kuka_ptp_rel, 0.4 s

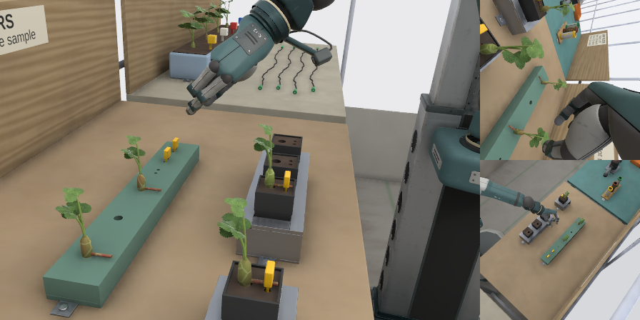R joints 53 21 91 17 -54, 445 -534 1007, -15 -61 -78, 98 -22 -1, 16, tips 15 26 124, 15 69 126, 7 44 74. Torso joints 490. Base. Camera 1035 -335 1199, -89 -21 -41, -25 97 5

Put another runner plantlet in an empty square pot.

PTP_REL {A1 1.85, A2 12.10, A3 -5.90, A4 -6.22, A5 0.17}
